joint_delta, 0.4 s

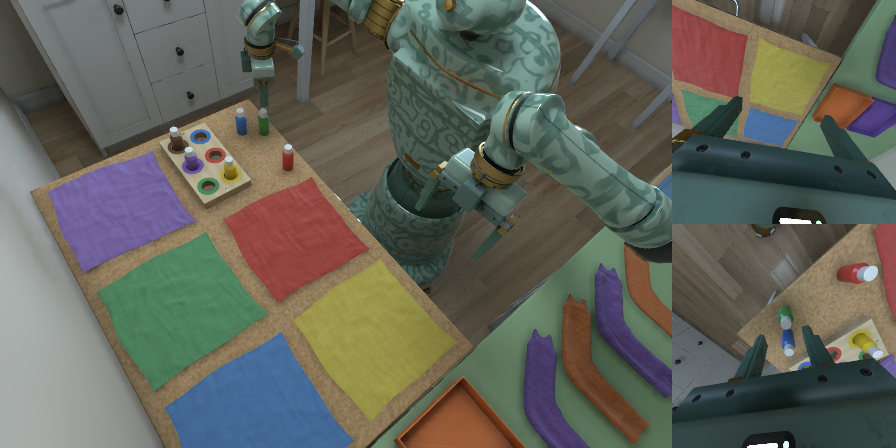R joints 129 68 -103 122 -116 112 -135, 452 -306 913, 1 0 -100, 46 89 0, 50. L joints 142 58 -88 112 -121 135 -169, 472 279 1084, 21 2 -98, -8 100 0, 110. Torso joints 180. Base. Camera 884 391 1636, -40 -35 -85, -77 63 11

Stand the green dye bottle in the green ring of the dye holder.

R462500497511487463554500 B500500500
